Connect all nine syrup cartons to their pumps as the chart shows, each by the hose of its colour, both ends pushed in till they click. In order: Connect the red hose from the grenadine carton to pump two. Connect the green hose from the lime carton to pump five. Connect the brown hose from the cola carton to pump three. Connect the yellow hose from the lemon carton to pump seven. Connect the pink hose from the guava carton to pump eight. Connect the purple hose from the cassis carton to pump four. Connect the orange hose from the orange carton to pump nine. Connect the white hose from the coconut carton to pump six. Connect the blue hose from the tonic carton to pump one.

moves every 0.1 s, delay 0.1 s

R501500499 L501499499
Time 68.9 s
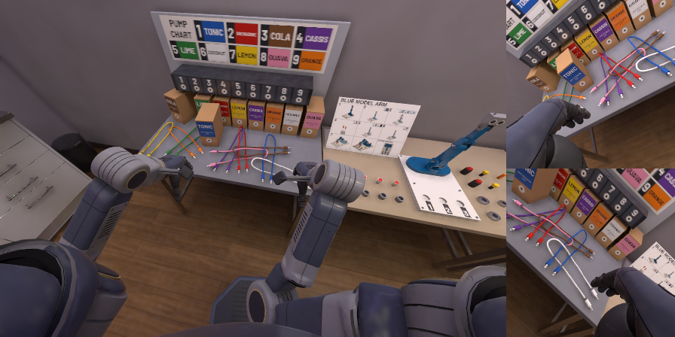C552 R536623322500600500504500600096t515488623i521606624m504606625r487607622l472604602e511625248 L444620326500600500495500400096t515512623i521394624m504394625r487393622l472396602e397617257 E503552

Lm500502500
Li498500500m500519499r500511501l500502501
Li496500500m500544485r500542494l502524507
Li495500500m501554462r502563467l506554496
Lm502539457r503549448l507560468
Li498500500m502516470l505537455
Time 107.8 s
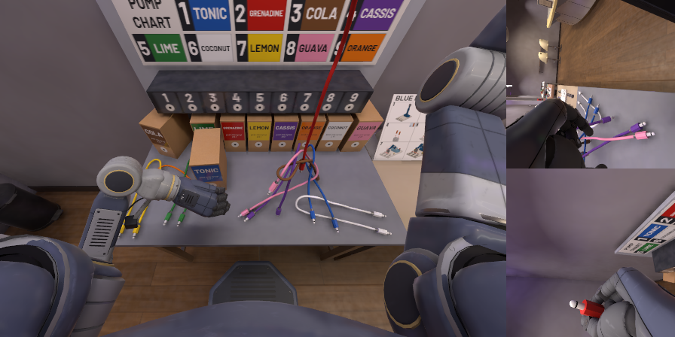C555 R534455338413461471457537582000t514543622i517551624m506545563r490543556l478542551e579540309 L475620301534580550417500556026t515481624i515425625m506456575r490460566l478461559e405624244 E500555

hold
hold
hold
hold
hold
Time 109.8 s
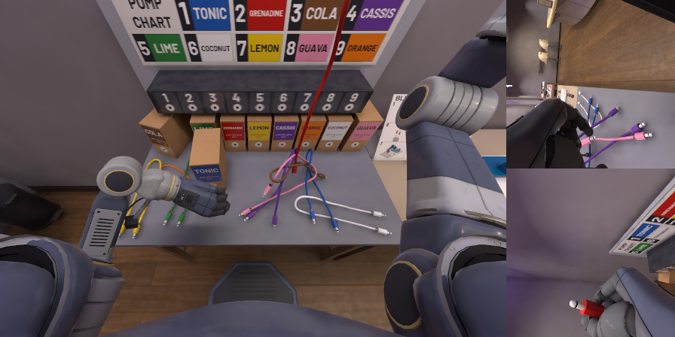C555 R534468339413461472457537582000t514543622i517551624m506545563r490543556l478542551e580551311 L475620301534580550417500556026t515481624i515425625m506456575r490460566l478461559e404624244 E500555

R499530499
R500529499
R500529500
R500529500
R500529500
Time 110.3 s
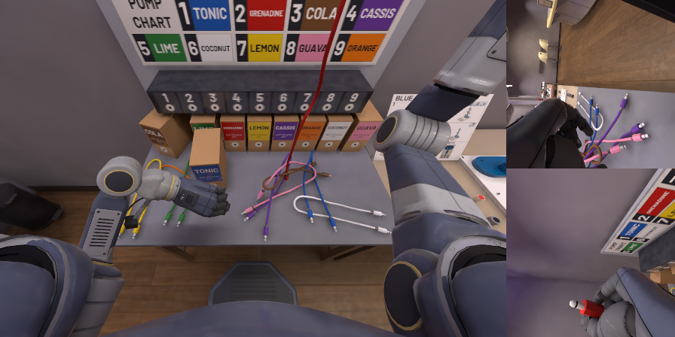C555 R534484339413461471457537582000t514543622i517551624m506545563r490543556l478542551e579568312 L475620301534580550417500556026t515481624i515425625m506456575r490460566l478461559e404624244 E500555

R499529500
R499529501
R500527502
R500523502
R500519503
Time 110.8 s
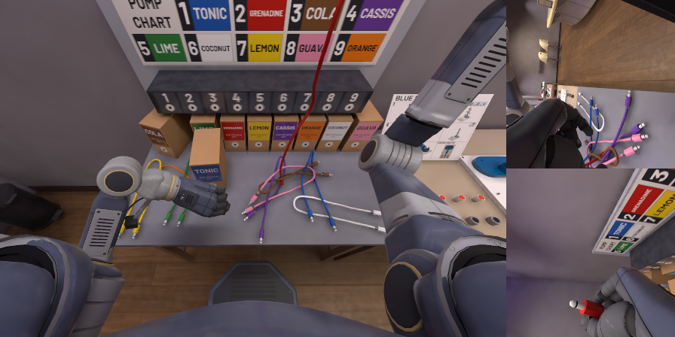C555 R534500341413461471457537582000t514543622i517551624m506545563r490543556l478542551e577583310 L475620301534580550417500556026t515481624i515425625m506456575r490460566l478461559e405624244 E500555

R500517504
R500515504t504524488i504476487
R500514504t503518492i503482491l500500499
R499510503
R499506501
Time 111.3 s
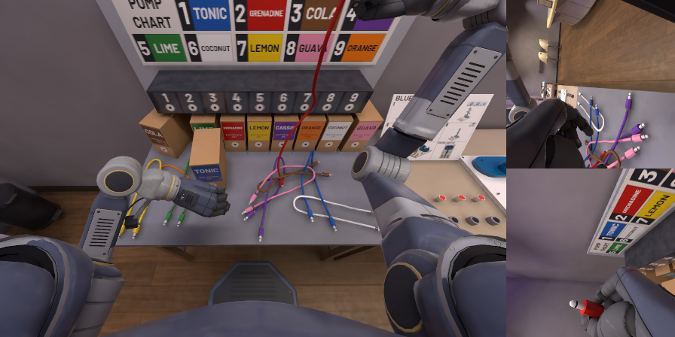C555 R534509344413461471457537582000t515543623i517551624m506545563r490544556l478542551e575591308 L475620301534580550417500556026t515481624i515425625m506456575r490460566l478461559e405624244 E500555

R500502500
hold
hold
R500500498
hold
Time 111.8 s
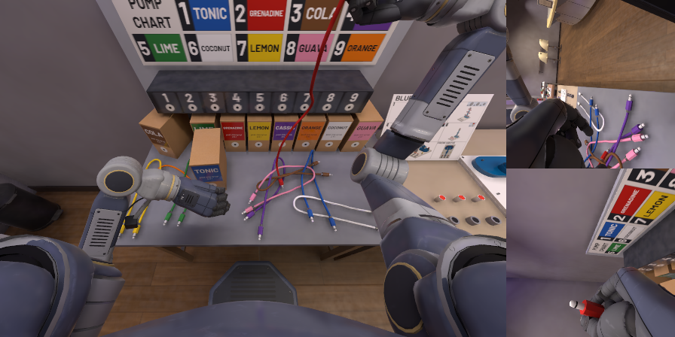C555 R534510344413461471457537582000t515543623i517551624m506545563r490544556l478542550e575592308 L475620301534580550417500556026t515481624i515425625m506456575r490460566l478461559e405624244 E500555

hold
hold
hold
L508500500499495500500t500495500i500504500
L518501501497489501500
